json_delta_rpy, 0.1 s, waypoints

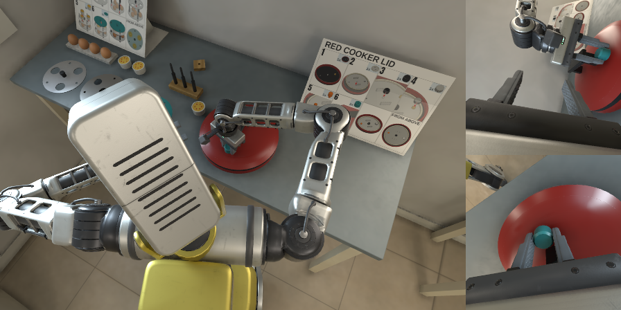R 403 -39 74, 0 0 -100, 65 76 0, 31. L 380 107 202, 50 -86 10, 4 -9 -100, 68. Base. Camera -82 -108 957, 46 5 -89, 6 -100 -3

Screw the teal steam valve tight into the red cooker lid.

{"right": {"position": {"x": -0.5, "y": 0.3, "z": -0.1}, "rotation": {"roll": 0.0, "pitch": 0.0, "yaw": -17.0}, "grip": 0.25}, "left": {"position": {"x": 0.4, "y": -0.9, "z": 0.1}, "rotation": {"roll": -0.4, "pitch": 0.3, "yaw": 0.7}}, "base": {"forward": 0.1, "left": 0.1, "turn_left": 0.0}}
